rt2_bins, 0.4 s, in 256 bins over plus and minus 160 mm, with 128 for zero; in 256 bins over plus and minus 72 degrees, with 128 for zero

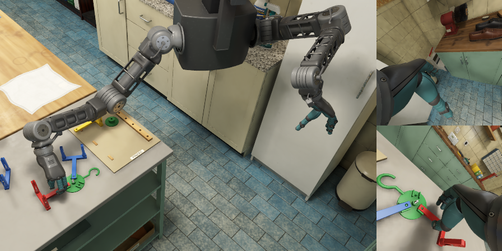R 450 -723 47, 8 -18 -98, 88 47 -1, 42, tips 15 19 124, 24 78 125, 6 74 125, -10 40 66. L 590 191 316, 5 -9 -99, -24 -97 7, 96, tips 15 12 123, 21 -106 124, 4 -106 125, -13 -107 122. Base. Camera 1253 -519 1149, -66 24 -72, 26 96 8

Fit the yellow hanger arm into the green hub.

0 86 144 163 131 130 129 147 128 128 128 128 127 128 128 128 128 128 128 128 128 128 128 128 128 128 0 128 128 128 128 128 128 128 128 128 128 128 128 128 128 128
